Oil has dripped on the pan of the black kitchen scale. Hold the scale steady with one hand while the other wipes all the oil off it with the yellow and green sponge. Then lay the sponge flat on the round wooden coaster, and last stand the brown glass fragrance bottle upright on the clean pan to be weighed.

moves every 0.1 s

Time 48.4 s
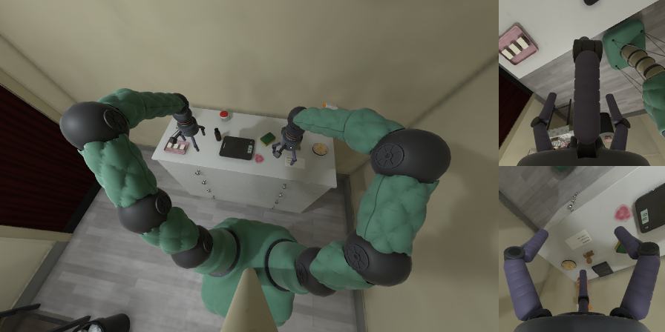C562 R543671357500600500401500517102e567563286 L431674378500600500599500483102e425564304

R501499499 L501498499500500500460
R500500501501498499500 L502501500501500499460
R500502504501496499500 L504507502503500498460
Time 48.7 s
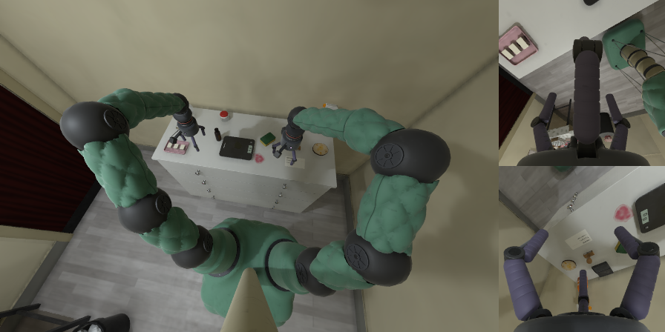C562 R543671357500600500401500517102e567563286 L431674378500600500599500483102e425564305

R498506510502491497500 L509518506507500495500
R497511517504486495500 L514530511511500491460
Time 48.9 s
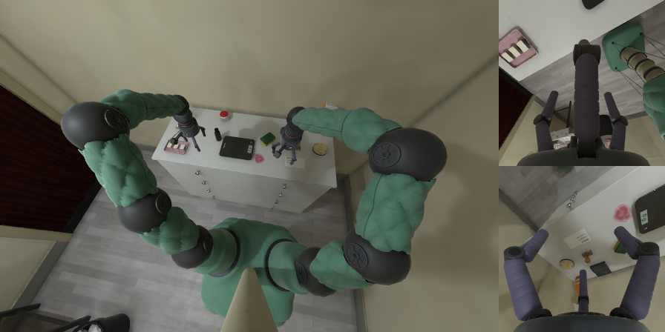C562 R543672358501600501401501513102e566563288 L432676379502600503598498483089e424565305

R496514522505482493500 L519539515515500488460
R495516525505479491500 L521545517517500486460
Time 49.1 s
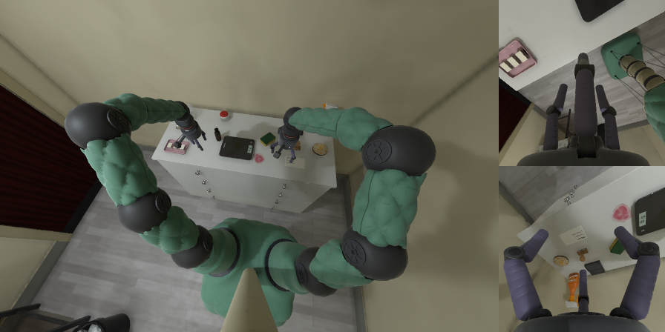C562 R542674362505600504400505503102e565565291 L435682381509599510598493482049e423567307

R495516525505480491500 L521544517517500486460
R495514523504481491500 L519540516516500487466
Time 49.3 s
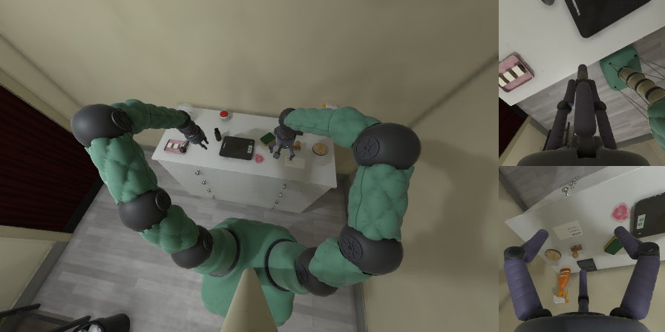C562 R541677366510599507401510491102e562567294 L439690384517597519597487481015e422570310

R496513520503483492500 L517536514515500489500
R497511518503485493500 L515532512513499490500
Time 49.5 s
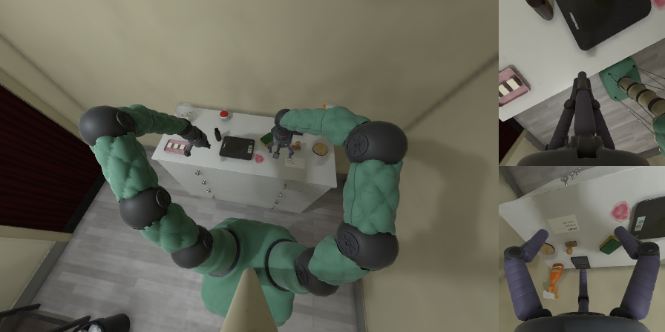C562 R540680370514599510403515481102e560569297 L442697387524593527596481480002e420574312

R498510516502487494500 L513529511512499492500
R498509515502488494500 L511526511511499492500e499532506
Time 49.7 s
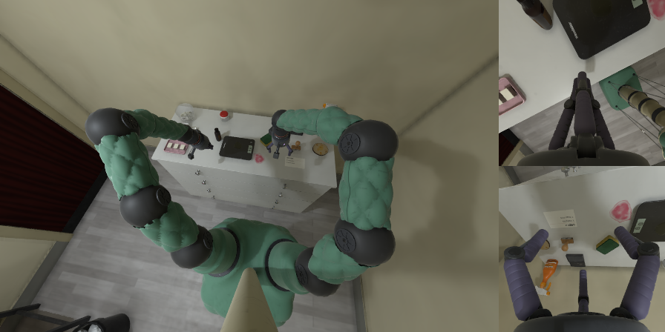C562 R540682373516598512405519474102e559571299 L444702389529590533595477479002e419578315

R497509514502487494500 L511526510511500492500e503539499
R497510517502486493500 L513528511512500491500e506546495
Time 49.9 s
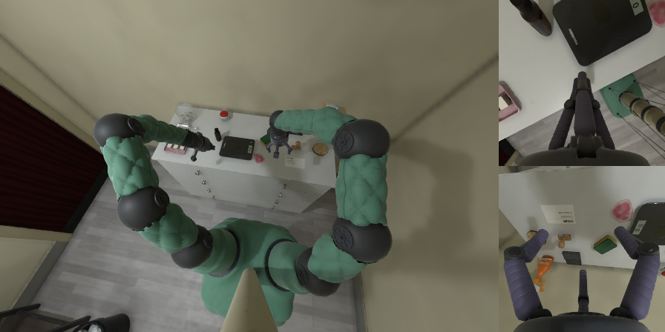C562 R539683376519597514408523467102e557573301 L446707391533587538594474478002e420584315

R496512519502484491500 L516532512513500490500
R496514523502482490500 L515529512513500491500
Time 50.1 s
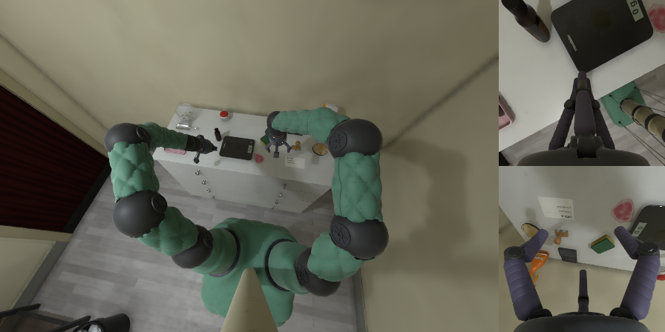C562 R539685379522596517413527459102e555575304 L448712393537582543593471476002e421592315

R495516525501481489500 L512523510511499493500
R495517526501480488500 L508513506508499495500
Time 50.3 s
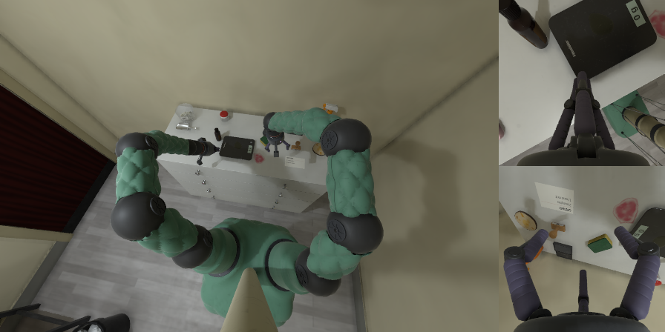C562 R538688383526595520420532450102e553578307 L450717395541577549591468474002e422599313

R495517526501480487500
R495516526500479486500
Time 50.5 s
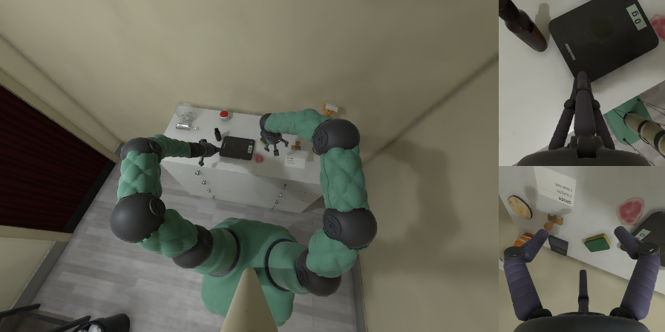C562 R537691386529593522426536444102e550582310 L451719396542575551591467474002e423602312

R495516526500480486500 L501499499
R495516527499480486500
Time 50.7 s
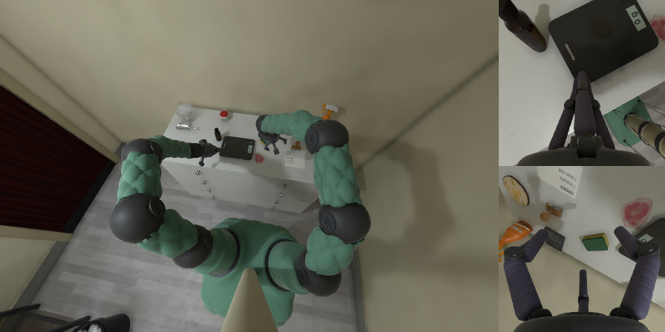C562 R536694391534591525436542435102e547586314 L451719396542574552591467473002e423603312

R495517527499480486500
R495516527499481485500
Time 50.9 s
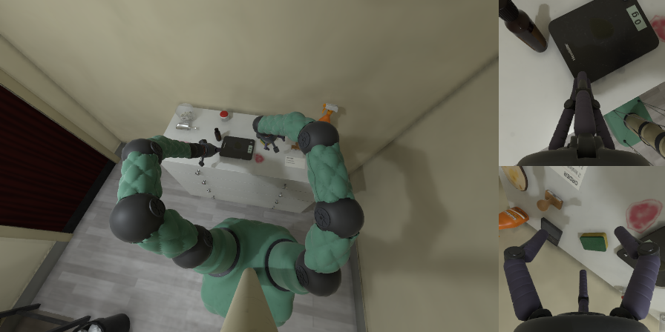C562 R535698397539587530451547426102e544591317 L451719396542574552591467473002e423603312

R495517527498481484500
R495517527498481484500
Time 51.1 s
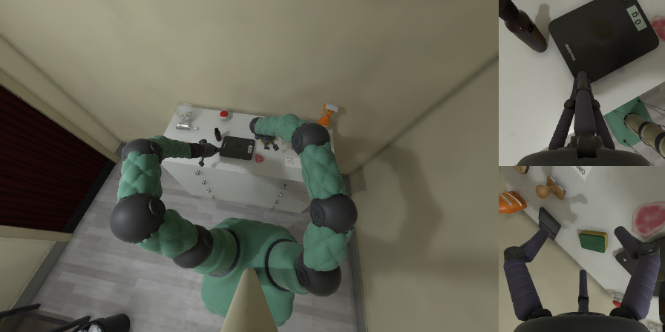C562 R534700402543584533464549421102e541596320 L451719396542574552591467473002e423603312

R495517527497482484500
R495516527497482484500
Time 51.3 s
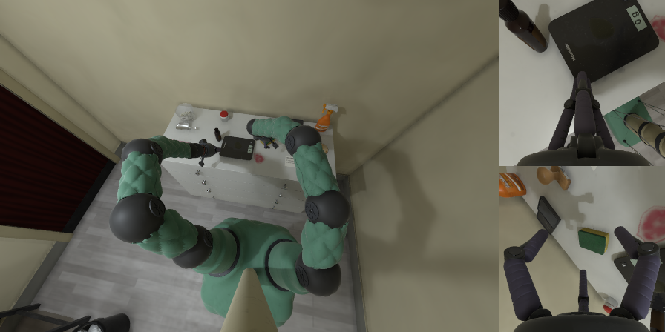C562 R533703405546582535474550418102e538601322 L451719396542574552591467473002e423603312

R495516526496483483500
R495516526496483483500
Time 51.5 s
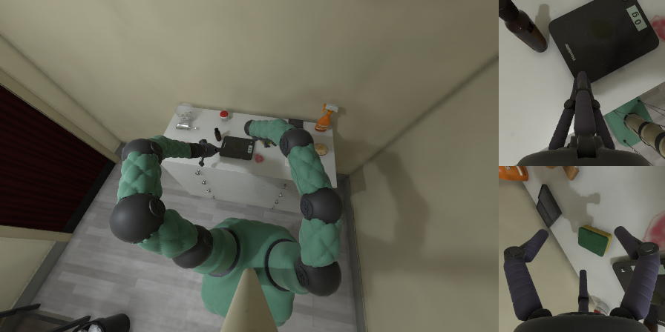C562 R532706410549578538487550415102e535607325 L451719396542574552591467473002e423603312

R495516527495483483500
R495516527495484483500
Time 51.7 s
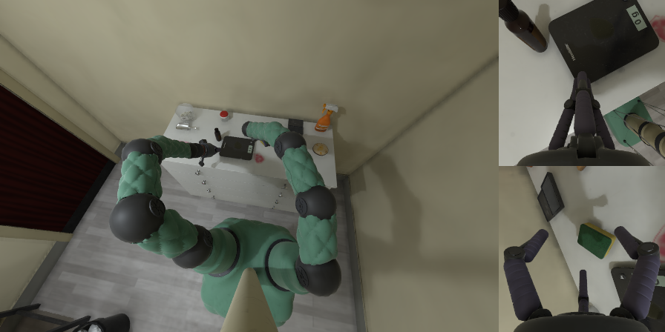C562 R531709414553574541500548412102e532614327 L451719396542574552591467473002e423603312

R495515526495485483500
R496513521496487485500
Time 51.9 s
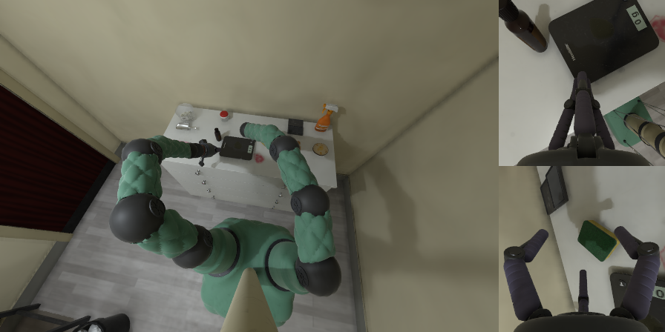C562 R530713420557569544516543411102e529621328 L451719396542574552591467473002e423603312

R497509515497490488500
R499504509498494493500
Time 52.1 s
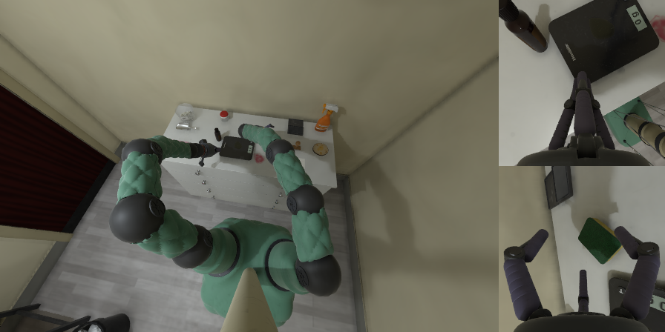C562 R530715424559566546525540412102e527627329 L451719396542574552591467473002e423603312

hold
hold
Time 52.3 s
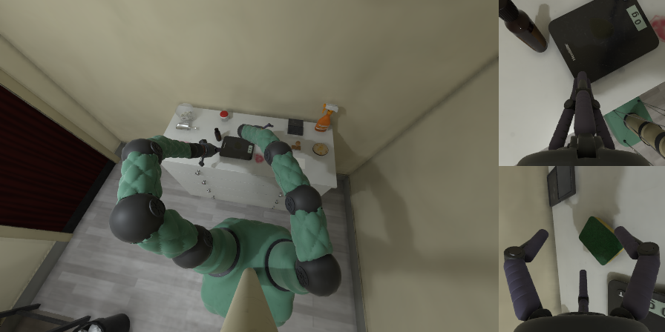C562 R529715425560565547528538412102e526629329 L451719396542574552590467473002e423603312

hold
hold
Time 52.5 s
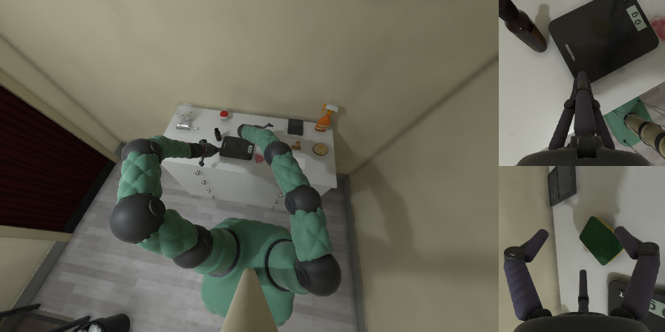C562 R529715425560565547528538412102e526629329 L451719396542574552590467473002e423603312

hold
hold
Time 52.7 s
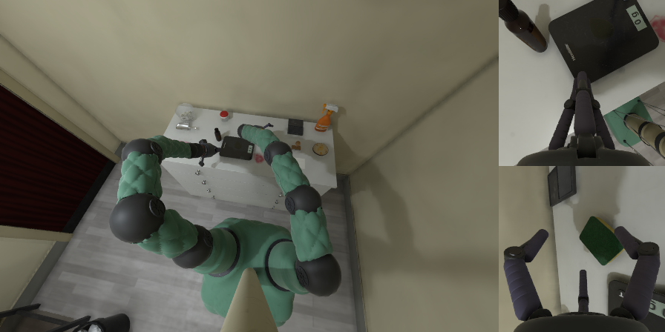C562 R529715425560565547528538412102e526629329 L451719396542574552590467473002e423603312

R501497498 L501497498
R501497497
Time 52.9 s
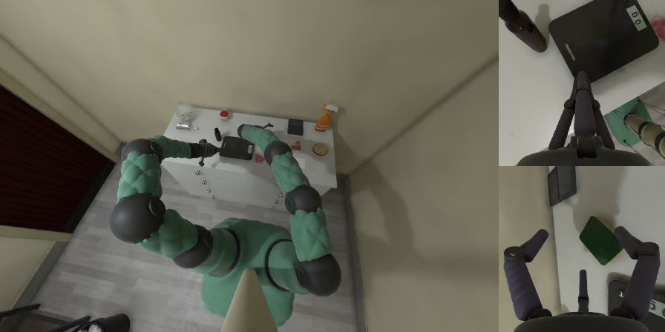C562 R529715425560565547528538412102e526629329 L451719396542574552590467473002e423603312

L502497497
L502497498
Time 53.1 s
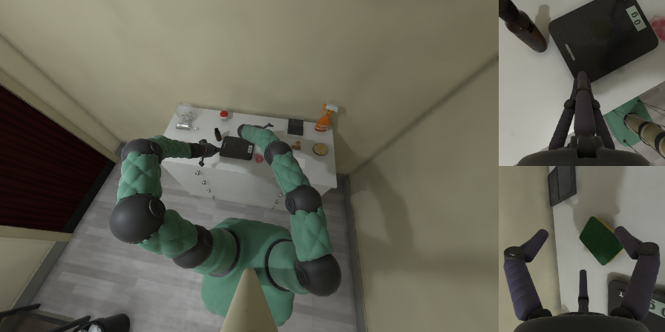C562 R529715425560565547528538412102e526628329 L451719395542574552590467473002e423602312

hold
R501498499
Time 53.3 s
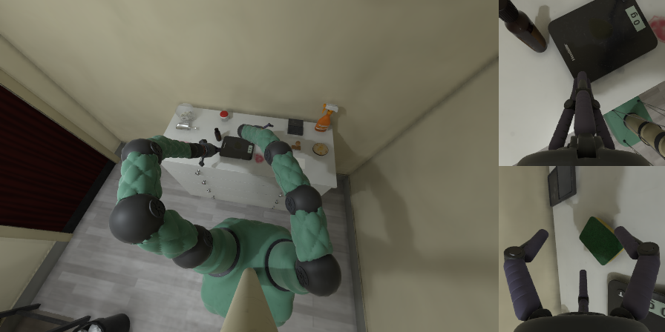C562 R529715425560565547528538412102e526628329 L452719395542574552591467473002e423602312

hold
L501499499
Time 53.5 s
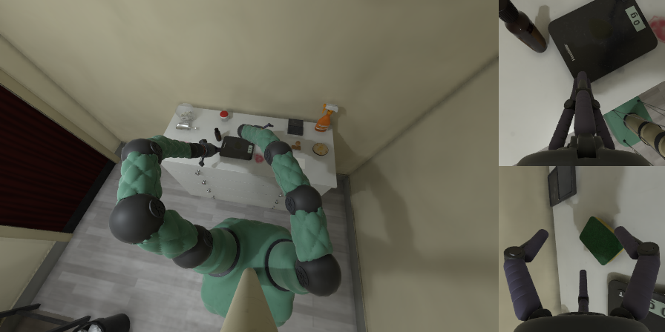C562 R529715425560565547528538412102e526629329 L452719395542574552590467473002e423602312

R503503500 L502503500
R505508501 L504509503
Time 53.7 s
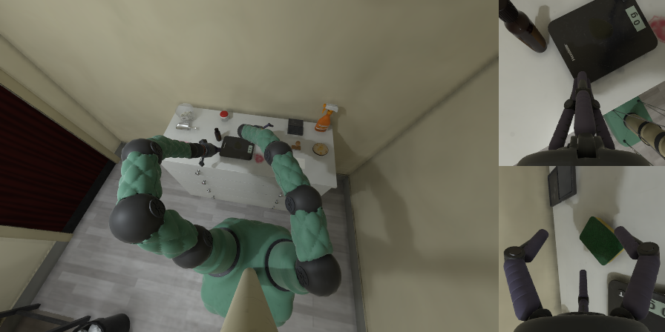C562 R529715425560565547528538412102e526629329 L452719395542574552590467473002e423603312

R507515503 L506517506
R508520505501499500500 L507523507
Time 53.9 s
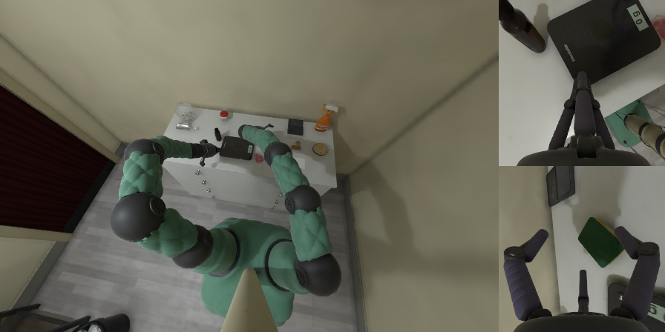C562 R530717425560565547528538412102e526631330 L452721396543574552590467473002e424605314

R509524506 L506523506
R510525506 L505519503
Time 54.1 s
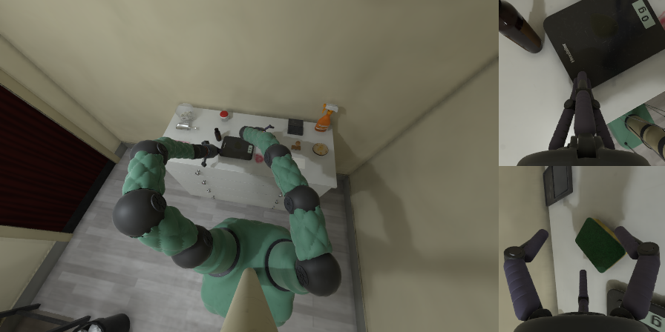C562 R531721426560564547528538412102e526636330 L453725398543574551590467473002e424609315

R509521505 L503513501
R507516503500499499460 L501508499
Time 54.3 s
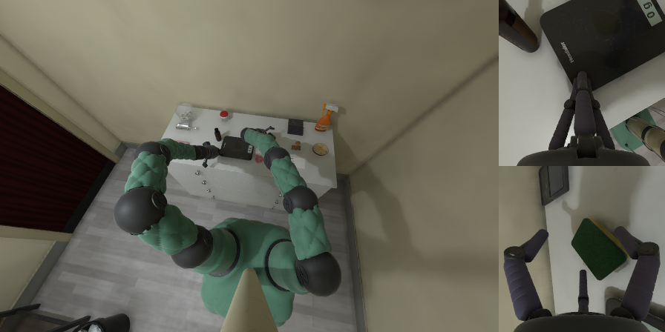C562 R533726428560564548529538412102e527640330 L454729398543574552590467473002e425612316

R505510501500500500460 L501504499
R503505500500500500460
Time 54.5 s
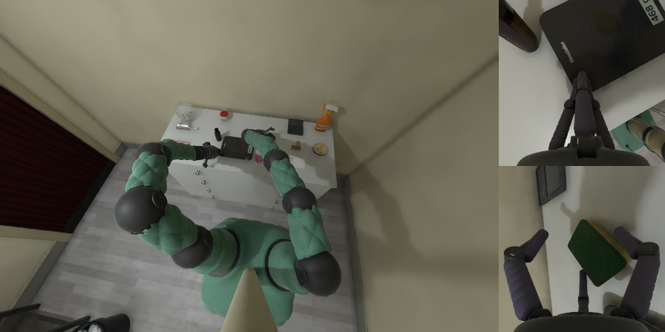C562 R534728429560564548529538412102e526643330 L454729399543574552590467473002e425613316

hold
hold
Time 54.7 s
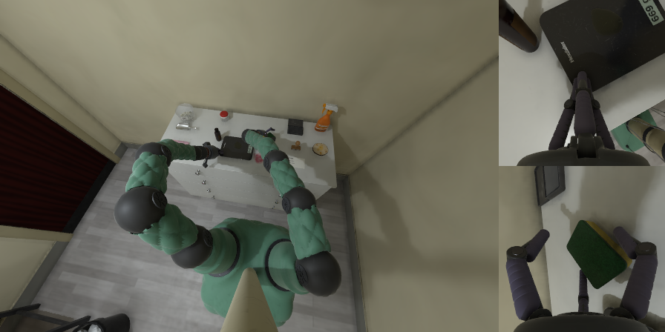C562 R534729429560564548529538412094e526645330 L454729399543574552590467473002e425613317

R501498499501500500460
R501498499501500500472
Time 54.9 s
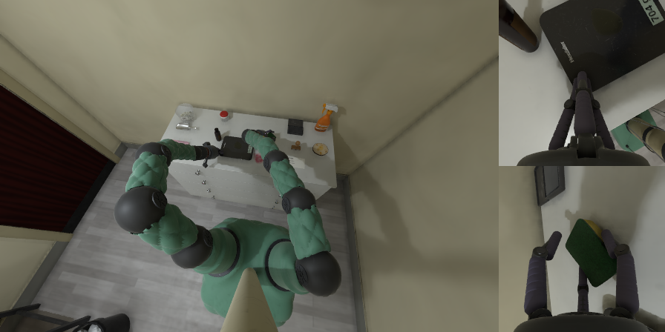C562 R534729429560564548529538412063e526645330 L454729399543574552590467473002e425613317

hold
hold
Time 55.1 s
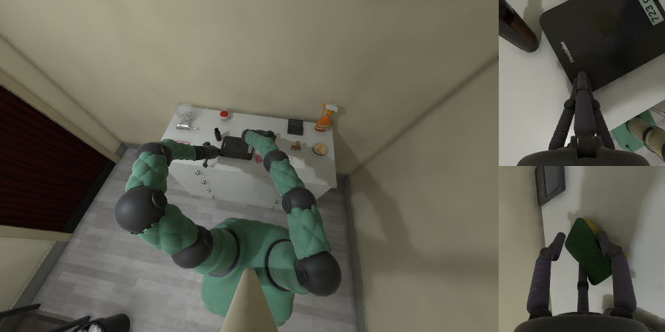C562 R534729429560564548529539412051e526645331 L454729399543574552590467473002e424613317

hold
L501503498
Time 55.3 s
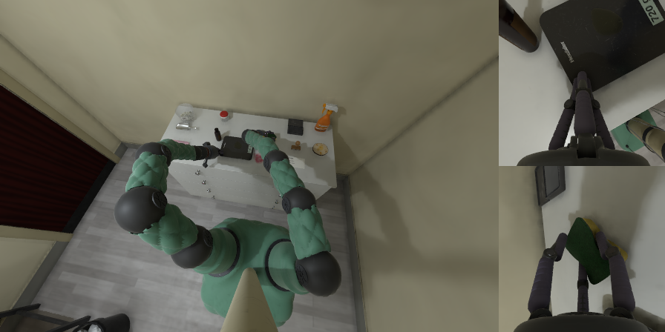C562 R534729429560564548529539412051e526645331 L454729399543574552590467473002e424613317

hold
hold
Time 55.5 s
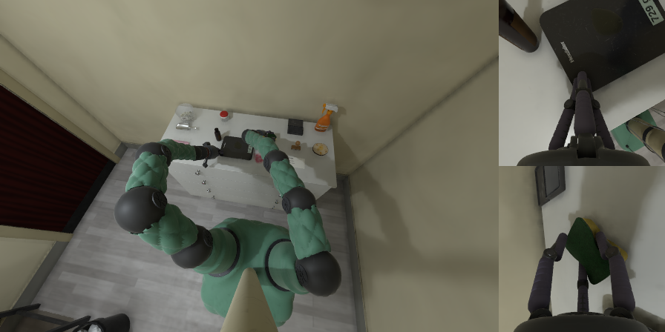C562 R534729429560564548529539412051e526645330 L454729399543574552590467473002e424613317

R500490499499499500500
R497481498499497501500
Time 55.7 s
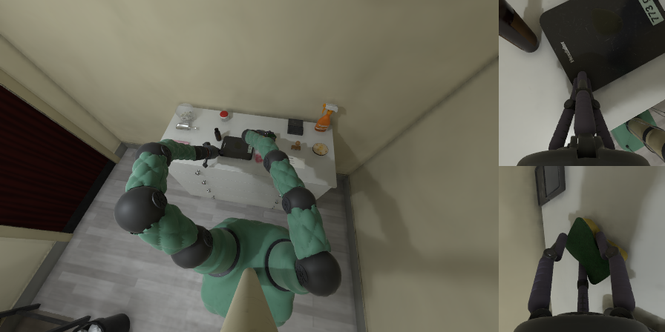C562 R534729429560564548529539412051e526644331 L454729399543574552590467473002e424613317

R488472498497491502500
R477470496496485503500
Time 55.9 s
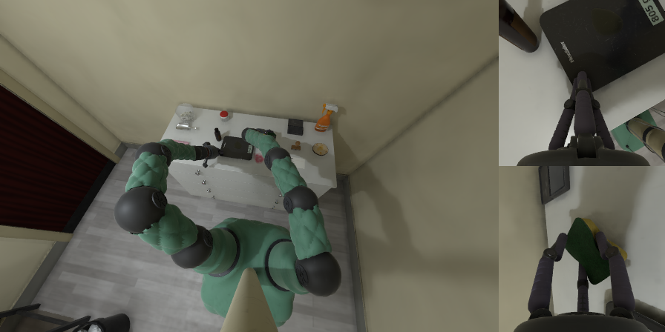C562 R533725429558565550532538413052e527638331 L454729399543574552590467473002e424613317

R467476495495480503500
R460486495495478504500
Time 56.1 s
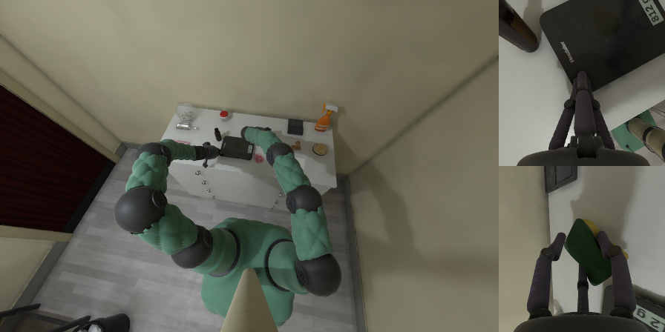C562 R528720429551567554540536416056e528630330 L454729399543574552590467473002e424613317

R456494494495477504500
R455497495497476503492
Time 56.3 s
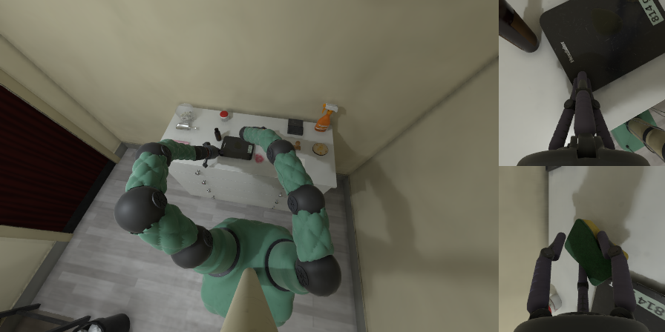C562 R522719428545569557548535420056e528626329 L454729399543574552590467473002e424613317

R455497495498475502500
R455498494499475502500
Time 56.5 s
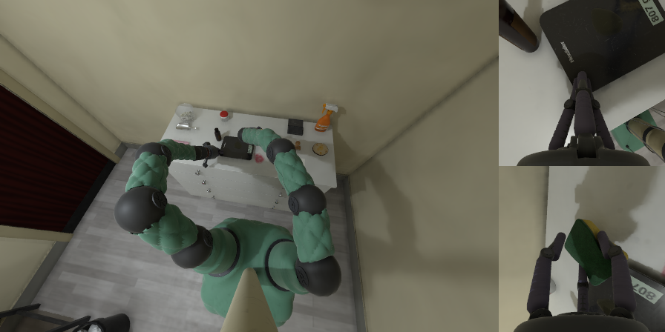C562 R515719427536571561558535426056e527623329 L454729399543574552590466473002e424613317

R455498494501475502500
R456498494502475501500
